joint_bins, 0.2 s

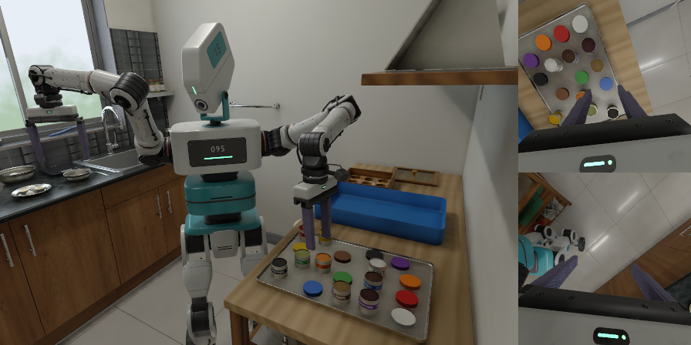R joints 136 -4 65 107 38 97 63, 138 -506 359, 0 0 -100, 0 -100 0, 128. L joints 125 36 -125 88 -66 79 -102, 521 244 177, 6 6 -100, 59 -81 -1, 62. Torso joints 333. Base. Camera 1208 -12 614, -94 14 -32, 16 99 -3

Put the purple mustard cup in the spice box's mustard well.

128 128 128 127 128 129 128 255 110 133 130 107 116 125 123 124 127 128 128 128
